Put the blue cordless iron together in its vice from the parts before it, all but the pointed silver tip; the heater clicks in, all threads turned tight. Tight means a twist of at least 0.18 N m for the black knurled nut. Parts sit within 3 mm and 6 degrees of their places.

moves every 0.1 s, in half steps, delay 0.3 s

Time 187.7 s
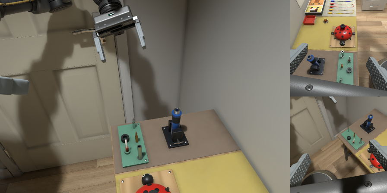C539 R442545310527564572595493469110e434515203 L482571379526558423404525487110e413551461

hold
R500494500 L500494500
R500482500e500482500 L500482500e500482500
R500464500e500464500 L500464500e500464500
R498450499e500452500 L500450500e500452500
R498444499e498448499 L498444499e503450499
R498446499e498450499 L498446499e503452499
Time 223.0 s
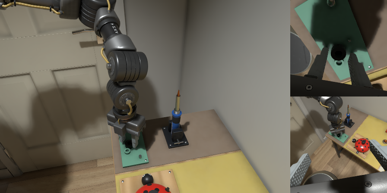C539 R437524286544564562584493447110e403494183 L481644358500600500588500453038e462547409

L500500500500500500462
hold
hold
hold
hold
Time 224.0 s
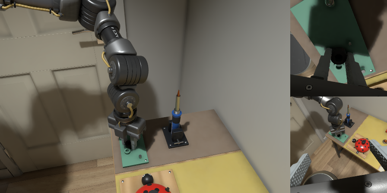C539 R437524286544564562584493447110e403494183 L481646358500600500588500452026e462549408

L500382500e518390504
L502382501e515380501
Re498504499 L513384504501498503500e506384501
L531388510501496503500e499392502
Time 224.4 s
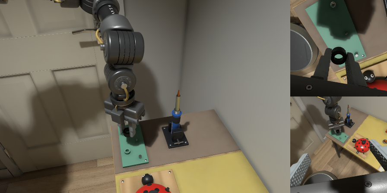C539 R437524286544564562584493447110e403494183 L481627358501600500588499453026e464537411

L558398514499496502500e496400494
L579418520500496500500e497422488
L596440526500496500500e501448479
L606454528
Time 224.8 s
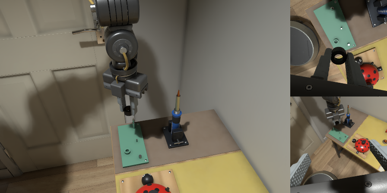C539 R437524286544564563584494447110e403494184 L485604359500600500589500455026e465515412

L612472529501498498500
L606484528501498498500
L588494524
L565498518501498498500
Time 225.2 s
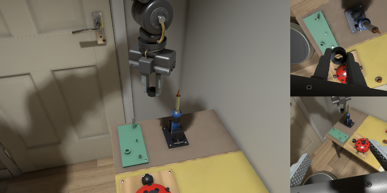C539 R437524286544564562584493447110e403494183 L504593364499600499590500456026e465503408

L533502509
hold
L502500501
hold
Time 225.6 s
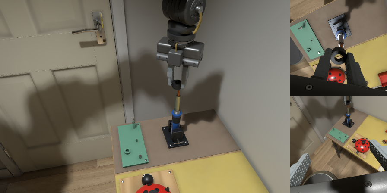C539 R437524286544564562584493447110e403494183 L520592369500600500591500458026e468504398

hold
L498510499
L498520499
L500530500
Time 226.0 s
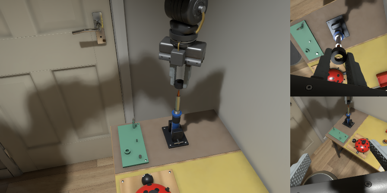C539 R437524286544564562584493447110e403494183 L521592369500600500591500458026e469504396

L499534502
L499532502
L500528500
L500524500
